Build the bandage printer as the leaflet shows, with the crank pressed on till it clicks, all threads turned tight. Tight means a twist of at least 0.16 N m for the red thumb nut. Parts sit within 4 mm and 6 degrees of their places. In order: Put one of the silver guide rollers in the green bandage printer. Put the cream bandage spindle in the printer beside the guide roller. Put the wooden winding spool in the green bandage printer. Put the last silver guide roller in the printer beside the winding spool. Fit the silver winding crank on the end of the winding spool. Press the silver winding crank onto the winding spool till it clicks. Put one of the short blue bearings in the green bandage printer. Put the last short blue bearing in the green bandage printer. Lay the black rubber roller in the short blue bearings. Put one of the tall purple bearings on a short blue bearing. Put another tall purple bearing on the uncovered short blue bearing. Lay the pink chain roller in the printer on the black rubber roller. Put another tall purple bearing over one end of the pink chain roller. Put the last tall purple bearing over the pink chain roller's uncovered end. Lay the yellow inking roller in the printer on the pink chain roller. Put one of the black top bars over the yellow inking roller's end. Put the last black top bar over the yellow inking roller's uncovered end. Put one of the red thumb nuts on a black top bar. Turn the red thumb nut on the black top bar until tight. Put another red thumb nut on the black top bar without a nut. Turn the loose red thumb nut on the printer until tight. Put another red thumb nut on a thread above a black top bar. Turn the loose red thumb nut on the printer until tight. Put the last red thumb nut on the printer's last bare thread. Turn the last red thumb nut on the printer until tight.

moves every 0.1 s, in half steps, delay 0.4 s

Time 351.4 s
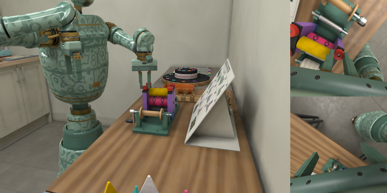C518 R433546454500600500444500583110e365506433 L500570491501600500400501498024e496532561

L501500503500534500500
hold
L500500500
hold
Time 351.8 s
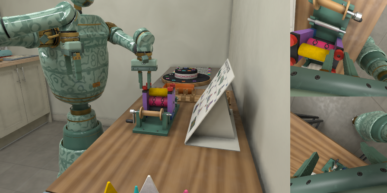C518 R433546453500600500444500583110e365506433 L500570491501600501402501522025e496532561

L500500500500502500520
hold
hold
hold
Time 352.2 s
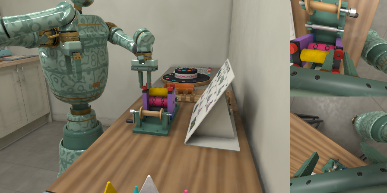C518 R433546454500600500444500583110e365506433 L500570491501600501407500536025e495533561

L497494501
L499476502
L498454508
L488436530e540456527
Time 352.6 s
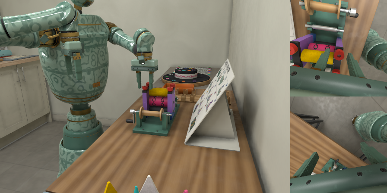C518 R433546454500600500444500583110e365506433 L500570491501600501407500536045e495533561

L476430558e559448550
L470434580500500500500e565444566
L466444590e561436573
L470456580e546442563
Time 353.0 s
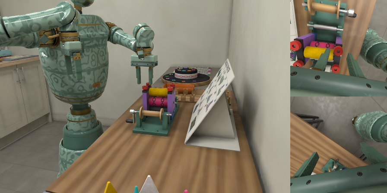C518 R433546453500600500444500583110e365506433 L500563492501600500407501536045e497530561

L477468561
L486482534
hold
hold
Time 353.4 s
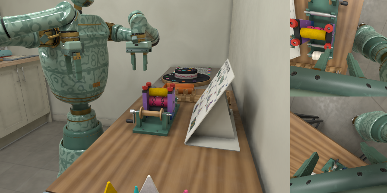C518 R433546454500600500444500583110e365506433 L494551506502600499407502536045e509518574

hold
L499500502
hold
hold
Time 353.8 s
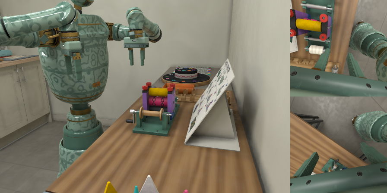C518 R433546454500600500444500583110e365506433 L491547515501600500407501536045e513513580

hold
hold
hold
hold
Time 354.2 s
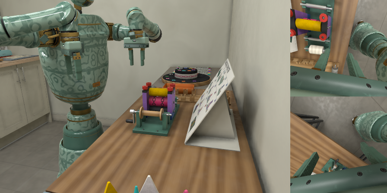C518 R433546454500600500444500583110e365506433 L491547515501600500407501536045e513513580

hold
hold
hold
hold
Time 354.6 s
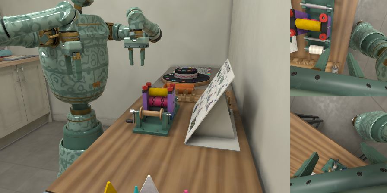C518 R433546454500600500444500583110e365506433 L491547515501600500407501536045e513513580

done
